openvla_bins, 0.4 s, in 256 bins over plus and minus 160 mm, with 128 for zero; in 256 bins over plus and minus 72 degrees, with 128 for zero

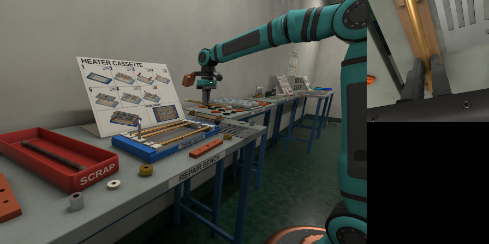R 116 -98 956, -3 97 24, -68 16 -72, 11. Camera 217, 3 -97 -25

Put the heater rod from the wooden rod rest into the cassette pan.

102 129 54 127 167 138 0
